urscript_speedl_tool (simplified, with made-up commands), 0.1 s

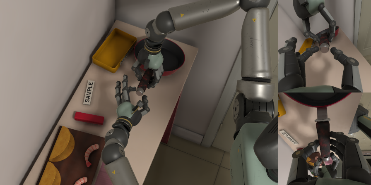R 120 1443 958, -8 97 -21, 94 0 -35, 24, tips 0 -22 145, 23 20 146, 0 20 146, -23 21 146. L 92 1436 885, 33 24 91, 80 45 -40, 32, tips 0 26 145, 23 -80 144, 0 -23 146, -23 -80 144. Base. Camera 2426, 6 85 53, 100 -7 0

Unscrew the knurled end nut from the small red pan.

right: speedl(in_tool([0.000, 0.000, 0.000, 0.00, 0.00, 0.00]), a=5)
right: rq_move(236)
right: set_thumb([0.000, 0.000, 0.000])
right: set_index([0.000, 0.000, 0.000])
right: set_middle([0.000, 0.000, 0.000])
right: set_ring([0.000, 0.000, 0.000])
left: speedl(in_tool([0.003, -0.007, -0.007, 0.00, 0.11, 2.08]), a=5)
left: rq_move(189)
left: set_thumb([0.000, 0.000, 0.000])
left: set_index([0.000, -0.056, -0.039])
left: set_middle([0.000, 0.000, 0.000])
left: set_ring([0.000, -0.050, -0.038])
set_base([0.000, 0.000, 0.00])
